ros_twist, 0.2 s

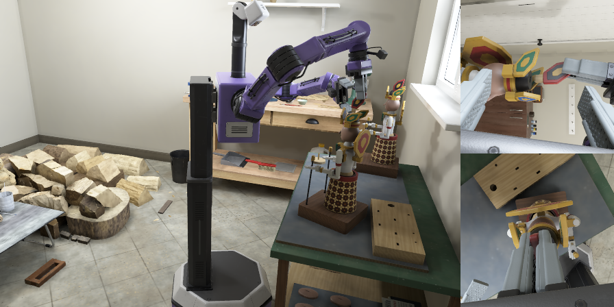R 458 -329 510, 16 -16 -97, -72 -69 0, 7. L 477 -189 472, 8 -99 -14, -24 -16 96, 94. Base. Camera -114 -1582 750, 8 94 -34, 100 -8 3

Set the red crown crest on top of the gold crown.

right_twist: {linear: {x: 0.000, y: 0.000, z: 0.000}, angular: {x: 0.00, y: 0.00, z: 0.00}}
right_gripper: {position: 0.000}
left_twist: {linear: {x: 0.000, y: 0.000, z: 0.000}, angular: {x: 0.00, y: 0.00, z: 0.00}}
left_gripper: {position: 0.094}
cmd_vel: {linear: {x: 0.000, y: 0.000}, angular: {z: 0.00}}
